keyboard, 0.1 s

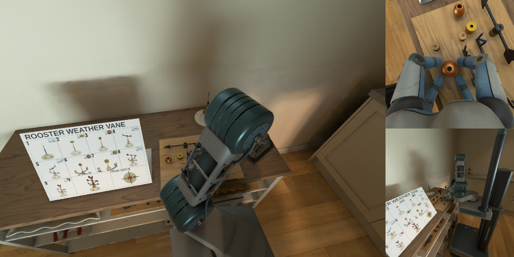R 48 680 360, -52 85 11, 73 38 56, 51, tips 0 -35 158, 35 0 158, 0 35 158, -35 0 158. Base. Head -13 48. Camera 724, 0 75 67, 100 0 0

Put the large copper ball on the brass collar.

> a1 f1 x12 thumb 0 -4 0
